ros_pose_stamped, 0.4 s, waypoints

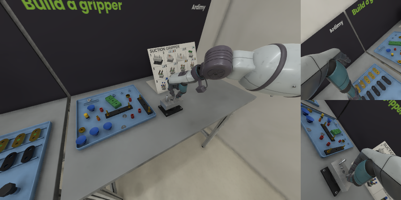R 619 -268 102, 18 -15 -97, 80 60 6, 0, tips 21 46 153, 24 71 155, 9 55 80. L 506 547 357, 0 0 -100, -100 0 0, 119, tips 21 14 152, 30 -130 154, 6 -130 154. Base. Head -15 42. Camera 237 -22 447, 72 -19 -67, -26 -97 0
right_pose: {position: {x: 0.6191, y: -0.2677, z: 0.1024}, orientation: {x: 0.449, y: 0.886, z: -0.026, w: 0.114}}
right_gripper: {position: 0.0000}
right_thumb: {thumb_x: 0.0210, thumb_y: 0.0461, thumb_z: 0.1533}
right_index: {index_x: 0.0245, index_y: 0.0708, index_z: 0.1548}
right_middle: {middle_x: 0.0086, middle_y: 0.0555, middle_z: 0.0796}
left_pose: {position: {x: 0.5055, y: 0.5471, z: 0.3569}, orientation: {x: -0.707, y: 0.707, z: -0.001, w: 0.001}}
left_gripper: {position: 0.1190}
left_thumb: {thumb_x: 0.0214, thumb_y: 0.0135, thumb_z: 0.1519}
left_index: {index_x: 0.0299, index_y: -0.1296, index_z: 0.1536}
left_middle: {middle_x: 0.0057, middle_y: -0.1301, middle_z: 0.1545}
base: {forward: 0.0000, left: 0.0000, turn_left: 0.000}
head: {pan: -0.260, tilt: 0.728}

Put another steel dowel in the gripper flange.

right_pose: {position: {x: 0.6190, y: -0.2676, z: 0.0973}, orientation: {x: 0.446, y: 0.887, z: -0.024, w: 0.115}}
right_gripper: {position: 0.0001}
right_thumb: {thumb_x: 0.0226, thumb_y: 0.0561, thumb_z: 0.1500}
right_index: {index_x: 0.0260, index_y: 0.0606, index_z: 0.1521}
right_middle: {middle_x: 0.0086, middle_y: 0.0555, middle_z: 0.0794}
left_pose: {position: {x: 0.5049, y: 0.5470, z: 0.3576}, orientation: {x: -0.707, y: 0.707, z: 0.000, w: 0.000}}
base: {forward: -0.0001, left: -0.0002, turn_left: 0.000}
head: {pan: -0.258, tilt: 0.727}
